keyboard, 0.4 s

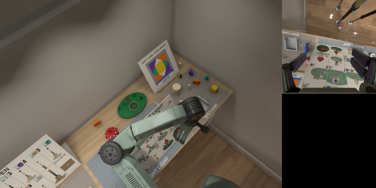R 125 865 291, 0 100 0, -58 0 -81, 120. Base. Camera 1119, -10 86 51, 99 11 0

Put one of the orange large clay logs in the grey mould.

> a71 r28 w38 i1 q5 x45
